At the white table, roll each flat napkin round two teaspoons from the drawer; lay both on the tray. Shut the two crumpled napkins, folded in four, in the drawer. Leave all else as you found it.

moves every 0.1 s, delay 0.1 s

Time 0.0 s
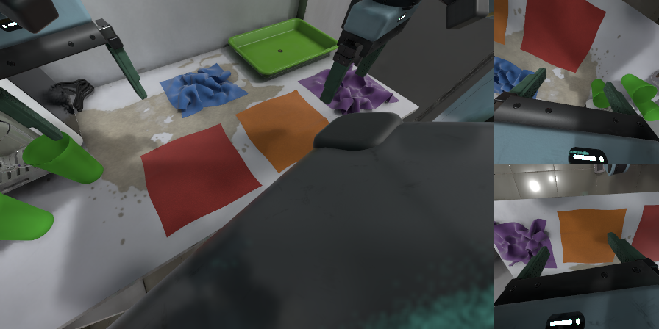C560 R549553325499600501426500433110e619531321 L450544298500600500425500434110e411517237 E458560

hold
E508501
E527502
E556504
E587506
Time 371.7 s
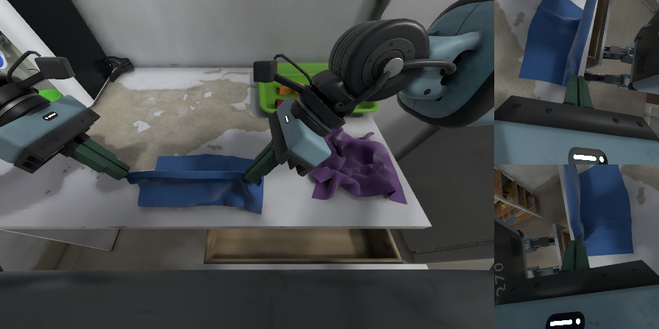C557 R503566288441578478499527596002e611525284 L449566289559578478501473404002e363541248 E500557

R502510514498501501500 L501510515498500499500
R502510514498500500500 L501511515498500499500
R502510514498500500500 L502511515e505501510
R502511514498501501500 L502511514499499500500e505502509
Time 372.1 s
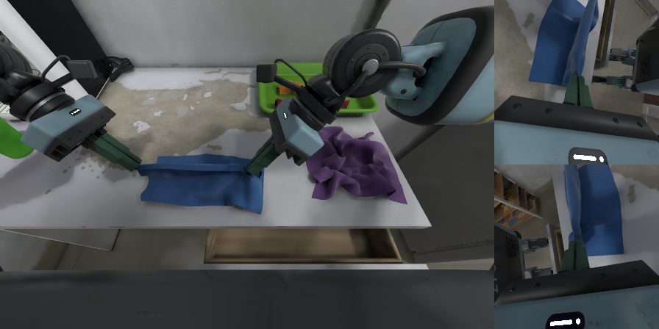C557 R504570295441577475499530595002e610529284 L450570296560576476500470405002e366543253 E500557

R502511514 L501510514498499500500e506504510
R501510514499500501500 L501511515498500499500
R501511514498500501500 L501511515498500499500
R502511513 L501511515
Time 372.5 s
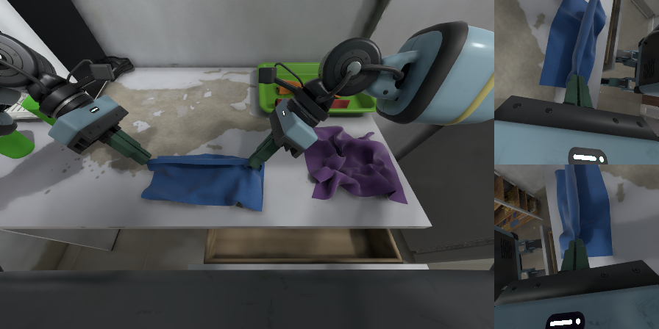C557 R505575301439575474499533594002e609534285 L451575302561575473500467406002e369545257 E500557

R502511513 L501512514
R501512513501500500500e496504502 L501513513501499500500
R500513512503500500500e498503501 L500513513503499500500
R500513510503500500500e498504501 L500513512503500500500
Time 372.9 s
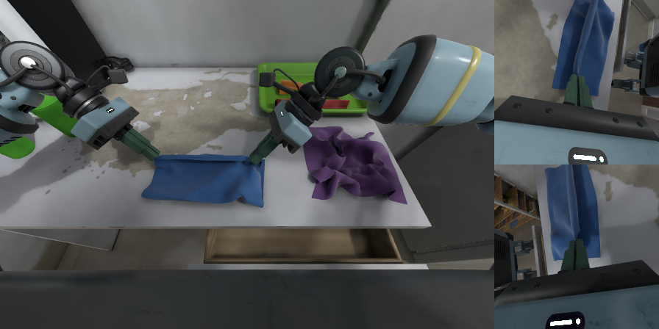C557 R505581307439575475499531595002e608536286 L451581308561575475501468405002e371548260 E500557

R500512509503500500500 L500511510503500500500
R500508508 L499509508503500500500
R500505505502501500500 L499506506502500500500
R500504503 L500504504501500500500
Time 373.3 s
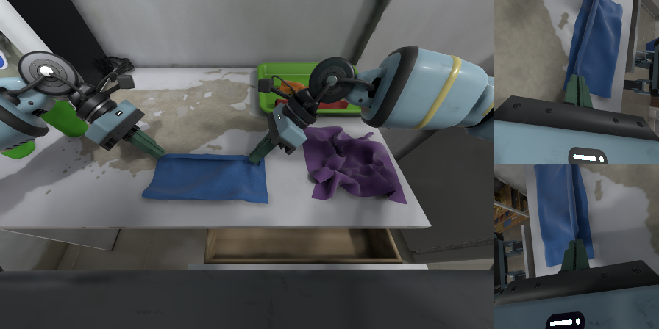C557 R505585310439576478500528596002e607538287 L451585312562576478500472404002e372550262 E500557

hold
hold
hold
R501500500502499500500 L500500500502500500500
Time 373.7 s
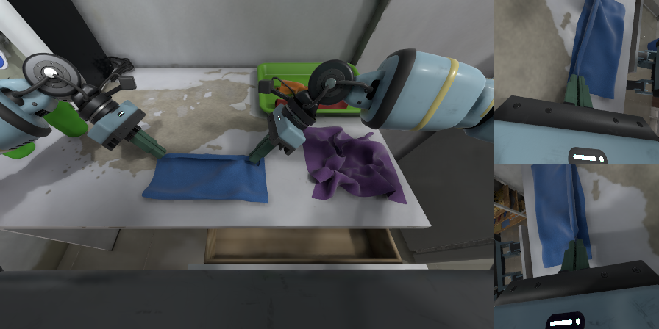C557 R505585310439576478500528596002e607538287 L451585313562576478500472404002e372550262 E500557

R501501501504499500500 L500501500504500500500
R500501501505500500500 L499501499505500500500
R500501501506500501500 L499501499506500500500
R500501500506500501500 L499501500507500500500
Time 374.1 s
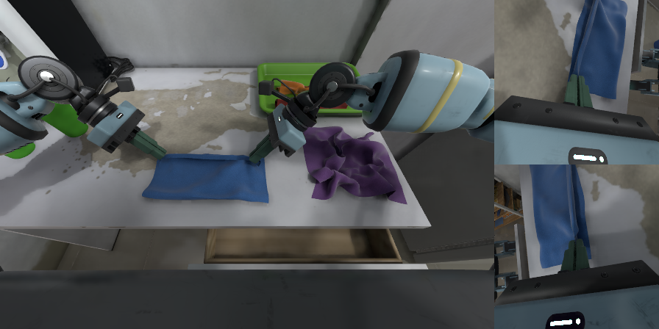C557 R505586311438577483499520598002e608538286 L451586312562577484500479402002e371550259 E500557

R501502500506500500500 L499502500507500500500
R501501501507500500500 L499502500506500500500
R501501502506500500500 L499501500506500500500
R501501501505500500500 L499501500505500501500
